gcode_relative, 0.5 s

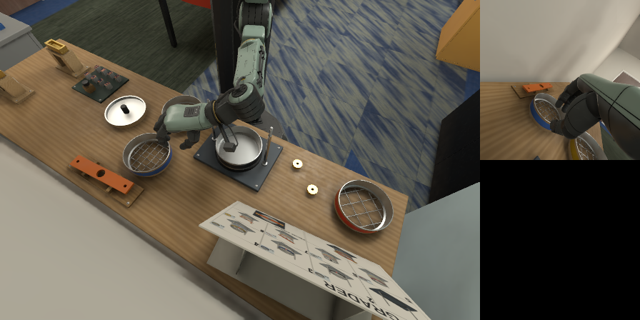R 465 -349 115, -12 -40 -91, -26 -87 42, 30, tips 19 32 149, 27 81 149, 5 81 150, -16 82 146. Base. Camera 868 -249 656, -48 12 -87, 23 97 0

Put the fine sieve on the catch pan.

G91 G1 X-10.0 Y-28.8 Z-22.2 A0.0 B0.0 C-1.9 S30.0
